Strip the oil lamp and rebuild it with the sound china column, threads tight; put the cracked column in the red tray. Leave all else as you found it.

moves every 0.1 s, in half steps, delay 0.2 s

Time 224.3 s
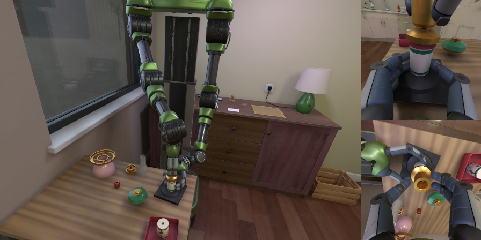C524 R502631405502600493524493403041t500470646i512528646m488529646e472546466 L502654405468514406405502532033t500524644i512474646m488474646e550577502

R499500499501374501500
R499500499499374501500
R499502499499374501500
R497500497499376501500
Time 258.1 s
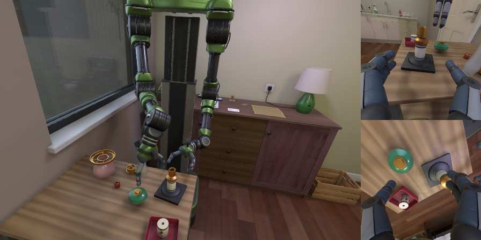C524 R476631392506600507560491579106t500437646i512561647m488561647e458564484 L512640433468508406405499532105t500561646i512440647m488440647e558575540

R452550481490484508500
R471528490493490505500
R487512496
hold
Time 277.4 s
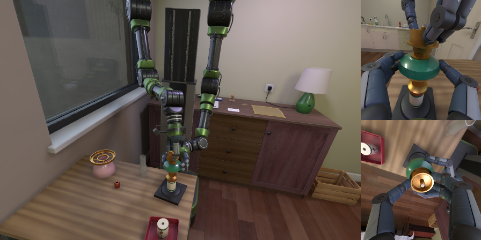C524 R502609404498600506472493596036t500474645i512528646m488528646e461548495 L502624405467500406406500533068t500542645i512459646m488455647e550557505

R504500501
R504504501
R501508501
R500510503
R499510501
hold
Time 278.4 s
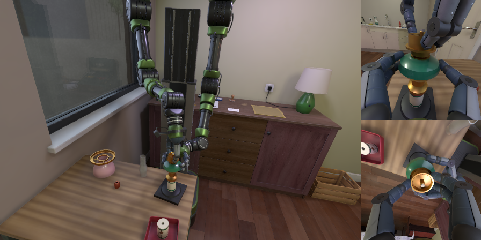C524 R502611404498600506472493596036t500474645i512528646m488528646e462548495 L502624405467500405405500533068t500542645i512459646m488455647e550557505

hold
hold
R500498503500502500500
R500498503500510500500t500523491i500480494m500480494
R500498503500522500500t500535483i500470489m500470489
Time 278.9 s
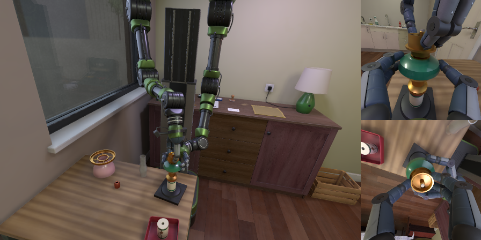C524 R502611404498600506473493596036t500474645i512528646m488528646e462548495 L502624405467500405405500533068t500542645i512459646m488455647e550557505

R499498501500542500500t500536481i500469488m500469488
R497498503500562500500i500469488m500468488
R497498503500588500500m500468487
R497498503500606500500
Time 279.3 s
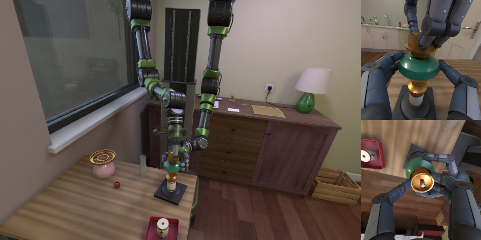C524 R502611404499600507490493599035t500475644i512527646m488528646e462548495 L502624406467500406406500533068t500542645i512459646m488455647e550557505

R499498504500618500500
R500498503500622500500
R500498503499624501500
R500498503499624501500
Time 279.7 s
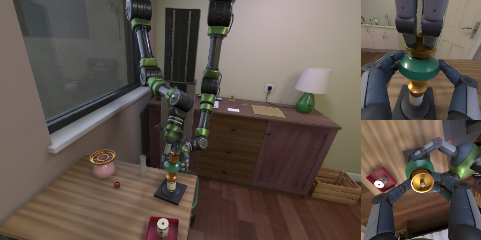C524 R502611404505600506561493579035t500475644i512527646m488527646e468544490 L502624406467500406406500533068t500542645i512459646m488455647e550557505

R502498504501624501500
R502498504503624500500
R502498504501624499500
R502498504500624500500
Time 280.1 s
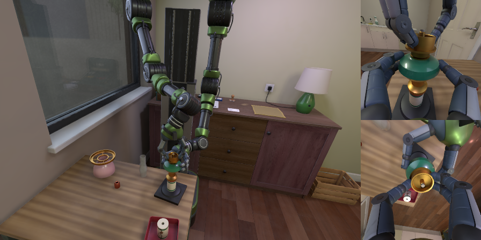C524 R502611404507600501599493513035t500475644i512527646m488527646e474536480 L502624406467500405405499533068t500542645i512459646m488455647e550557505

R503498503500624500500
R504498504501624499500
R503498503501624499500
R503498503501624499500
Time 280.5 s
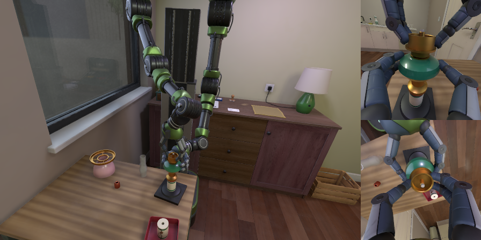C524 R502611404505600495580493440035t500475644i512527646m488527646e476526470 L502624405467500405405499533068t500542645i512459646m488455647e550557505

R503498503501624499500
R503498503500624497500
R503498503500624497500
R503498503498624496500
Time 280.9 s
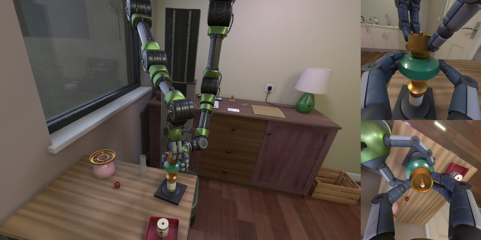C524 R502611405500600493525493403035t500475644i512527646m488527646e474523465 L502624405467500406406499533068t500542645i512459646m488455647e550557505

R503498500498624496500
R503498500498624496500
R501498499500624497500
R501498499500624497500
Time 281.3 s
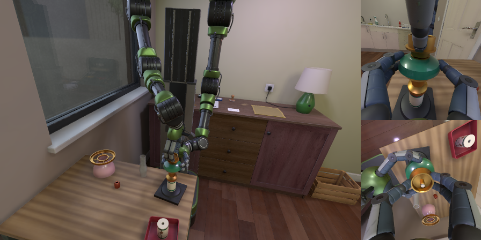C524 R503611405495600494442492419035t500475644i512527646m488527646e466533472 L502624405467500406406500533068t500542645i512459646m488455647e550557505

R501498499497624497500
R500498500497624497500
R500498500497624497500
R499498499499626499500
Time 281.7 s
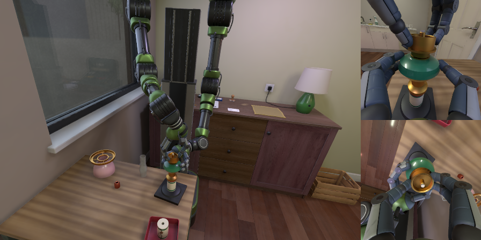C524 R503611404492600499402492483035t500475644i512527646m488527646e461542483 L502624405467500406406500533068t500542645i512459646m488455647e550557505

R499498499497626500500
R499498499497622500500
R499498499496606499500
R500498500496586499500
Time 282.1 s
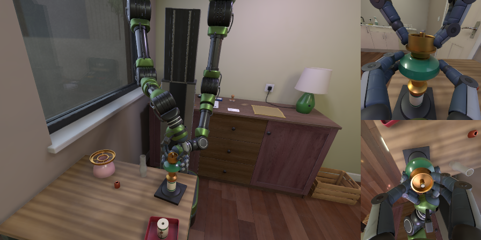C524 R503611404493600505418491557035t500475644i512527646m488527646e460547492 L502624406467500406406500533068t500542645i512459646m488455647e550557505

R499498501496554499500
Rt500535483
hold
Lt500459487
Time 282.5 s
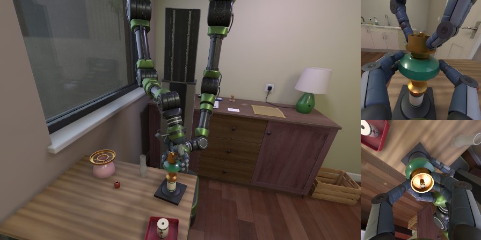C524 R502611404496600506447493584035t500475644i512527646m488527646e460548495 L502624406467500406406500533068t500542645i512459646m488455647e550557505

hold
Rt500527489i500476492m500476492
R500498503500498500500t500510497i500491498m500491498
R500498503500494500500t500499500i500501500m500501500
R500498503500476500500t500498500i500502500m500502500
R500498503500454500500t500498500i500503500m500503500
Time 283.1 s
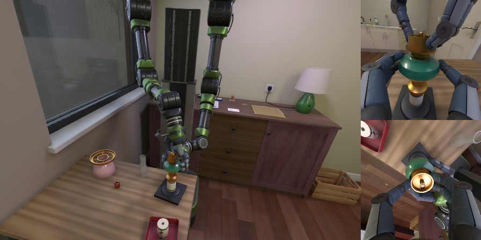C524 R503611404496600505446493584037t500473644i512528646m488528646e460548495 L502624406467500405405500533068t500542645i512459646m488455647e550557505

R500500503500422500500t500497500i500504500m500504500
R500500503500396500500t500492500i500506500m500507500
R500498503501380499500t500491501m500505500
R501496501501374499500t500493501
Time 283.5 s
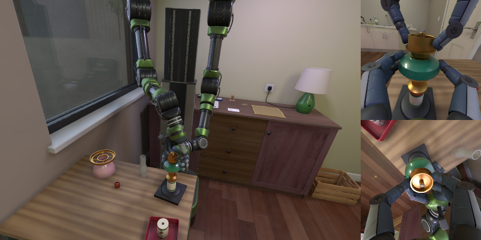C524 R502612404493600504416492554046t500469644i512532646m488532646e460547492 L502624406467500405405500533068t500542645i512459646m488455647e550557505

R501496501500374497500t500498501
R500498503500374497500
R500498503500374497500
R499498504500374500500
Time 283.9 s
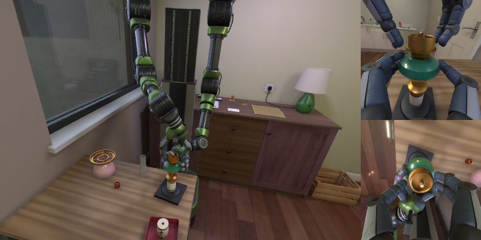C524 R503611404493600498403493478055t500463645i512535646m488535646e461541482 L502624406467500405405500533068t500542645i512459646m488455647e550557505

R499496504500374500500
R499498504500376500500
R500496503501376501500
R500498503501374501500
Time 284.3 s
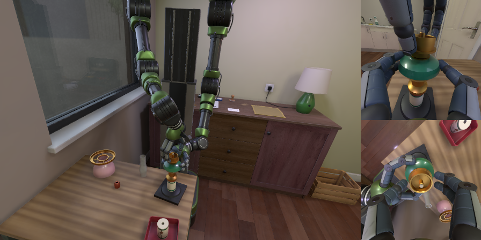C524 R502611404497600493448493415054t500463645i512535646m488535646e466532472 L502624406467500405405500533068t500542645i512459646m488455647e550557505

R499496504501374501500
R499496504501374499500
R497496503500376500500
R497496503500374500500
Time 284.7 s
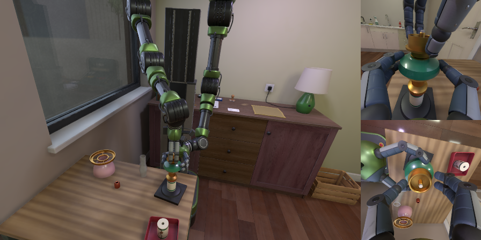C524 R502611404501600493514493401054t500463645i512535646m488535646e472524466 L502624405467500405405500533068t500542645i512459646m488455647e550557505

R496498504500374503500
R497498503500374503500
R499498501500376500500
R499498501500376500500
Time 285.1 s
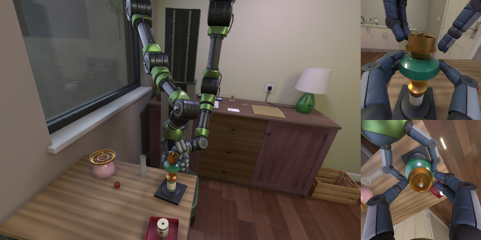C524 R502611404506600497586493449054t500463645i512535646m488535646e476527470 L502624406467500405405500533068t500542645i512459646m488455647e550557505

R499498501500374500500
R499498501499374501500
R500498503499374501500
R500500503499374501500
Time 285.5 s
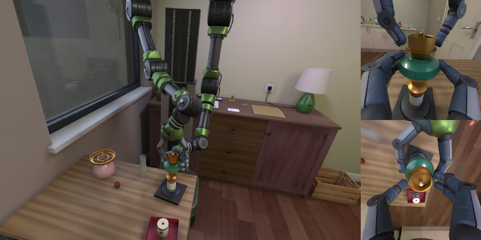C524 R502611404507600502598492516054t500463645i512535646m488535646e474534478 L502624406467500405405500533068t500542645i512459646m488455647e550557505

R499500501500374500500
R499500501499376499500
R499498501499376499500
R500498503499378499500
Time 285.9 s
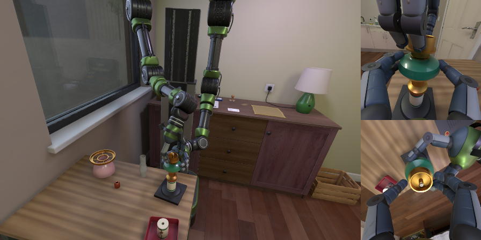C524 R502611404504600507557492581054t500463645i512535646m488535646e469543488 L502624406467500405405500533068t500542645i512459646m488455647e550557505

R500498500497392500500
R500498500497412500500
R500498500499446499500
hold
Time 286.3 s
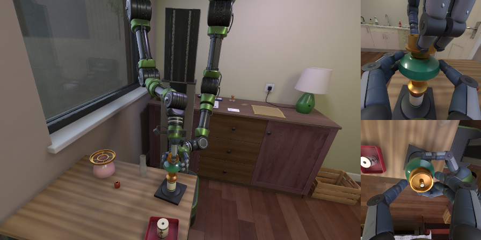C524 R502611404498600507483493598054t500463645i512535646m488535646e462548495 L502624406467500405405500533068t500542645i512459646m488455647e550557505

hold
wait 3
R499498504t500504500i500496500m500496500
R499498504500506500500t500512500i500488500m500488500
R499498504500518500500t500512500
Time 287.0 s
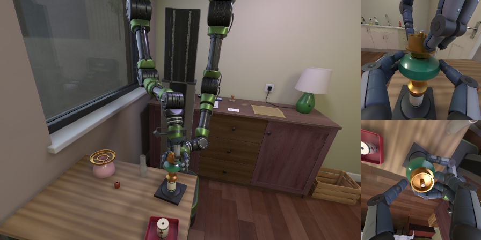C524 R502611404498600507473493596054t500464645i512535646m488535646e462548495 L502624406467500405405500533068t500542645i512459646m488455647e550557505

R499500504500534500500t500504499i500497500m500497500
R499500501499560501500t500515495i500490497m500489497
R499500501499582501500t500529487i500479492m500478492
R497498503500604500500t500537482i500471489m500471489
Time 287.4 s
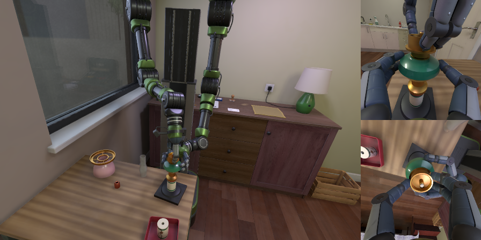C524 R502611404499600507482493598039t500471646i512527647m488528647e462548495 L502624406467500405405500533068t500542645i512459646m488455647e550557505

R497498503500616500500t500535482
R497498503500624500500t500535482i500470488m500469488
R500498503500626500500t500535483
R500496503501626501500
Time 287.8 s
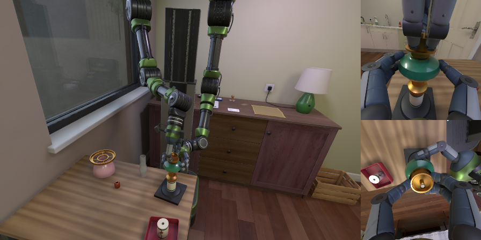C524 R502611404503600507540493591035t500475644i512527646m488527646e466546492 L502624406467500406406500533068t500542645i512459646m488455647e550557505

R500496503501626501500
R500496503501626501500
R500496503500626500500
R502496504500626500500
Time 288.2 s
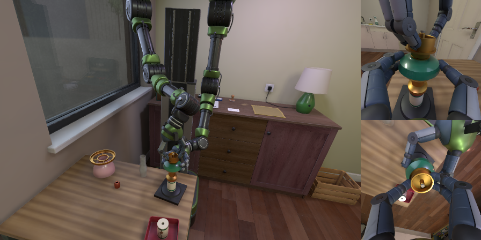C524 R502612404507600502596493526034t500475644i512527646m488527646e473536480 L502624406467500405405500533068t500542645i512459646m488455647e550557505

R502496504500626500500
R502496504500626500500
R502496504501624499500
R502496504501608499500
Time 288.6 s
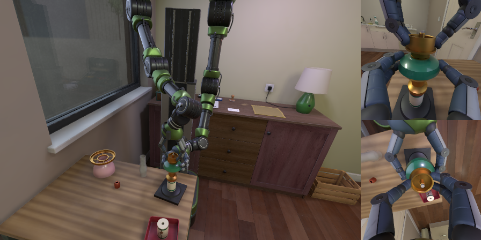C524 R502612405506600497591493458034t500475644i512526646m488527646e476529472 L502624405467500405405499533068t500542645i512459646m488455647e550557505

R502496504501590499500
R502496504501576499500
R500496503501572499500
R500496503500572497500
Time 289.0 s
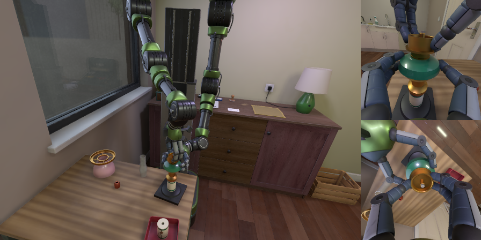C524 R502612405502600493537493408034t500475644i512527646m488527646e474523466 L502624405467500406406500533068t500542645i512459646m488455647e550557505

R500496503500572497500
R500496503500572500500
R500496503500570500500
R501496501500570500500
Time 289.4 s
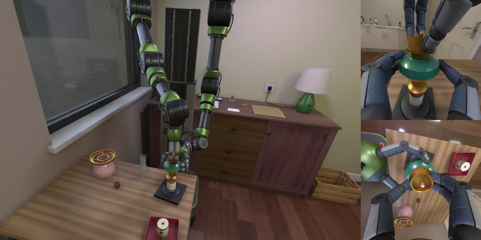C524 R502612405500600493499493400034t500475644i512527646m488527646e471526467 L502624405467500406406500533068t500542645i512459646m488455647e550557505

R500496503499570499500
R500496503500572497500
R499496501501572499500
R499496501500570500500t500534484i500469488
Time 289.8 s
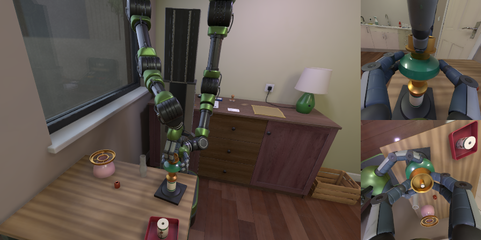C524 R502612405497600494456493411034t500475644i512527646m488527646e467531471 L502624405467500406406500533068t500542645i512459646m488455647e550557505

R501498501500570500500
R500496503499570499500
R499496501499572499500
R499496501500572500500
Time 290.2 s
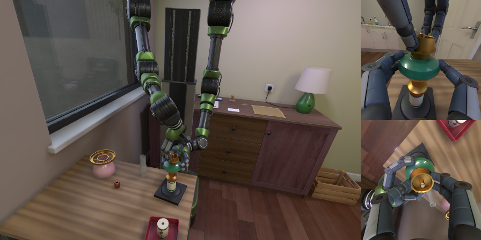C524 R503612405494600496421493439035t500475644i512526646m488527646e464537476 L502624405467500406406500533068t500542645i512459646m488455647e550557505

R499496501500568500500 Lt500459488i500532492m500538490
R499496501500554500500
R500498503500490500500 L500498503500500500500
hold
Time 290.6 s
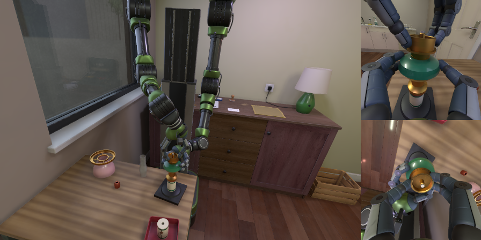C524 R503612404493600499402493483035t500474644i512526646m488527646e461542484 L502624406466500406406500534068t500542645i512459646m488455647e550557505

R499498501500478500500
L499498501
hold
R499498504500502500500
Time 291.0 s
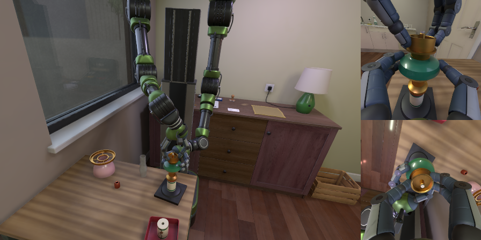C524 R503612404493600499404493475035t500474644i512526646m488527646e462541482 L502624405467500406406500533068t500542645i512459646m488455646e550557505

R499498504500510500500
R497498503499522499500i500470488m500468487
R497498503499528499500
R497498503500528500500
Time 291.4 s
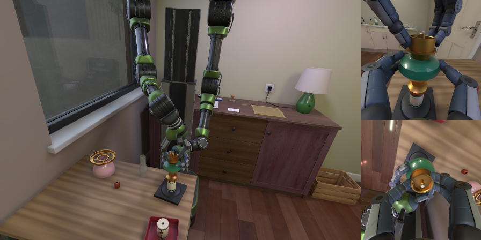C524 R503612404493600499403493477035t500474644i512526646m488527646e461541482 L502624406467500406406500533068t500542645i512459646m488455646e550557505

R499498504500518500500
hold
hold
R499500504500502500500
